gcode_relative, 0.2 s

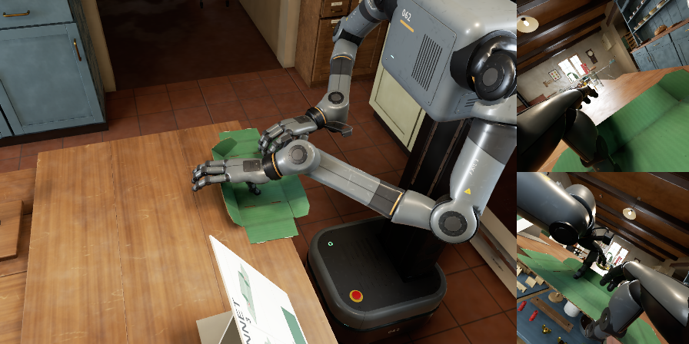R 422 -51 27, 57 24 -78, 78 14 61, 71, tips 17 3 124, 28 90 125, 6 90 124, -16 90 121. L 590 31 33, 39 -20 -90, -90 14 -42, 96, tips 17 37 106, 32 -129 106, 6 -131 108, -20 -130 104. Base. Camera 733 749 799, -22 -68 -70, -96 27 3

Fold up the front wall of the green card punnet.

T1 G91 G1 X0.6 Y0.1 Z12.7 A0.0 B0.0 C0.0 S69.4
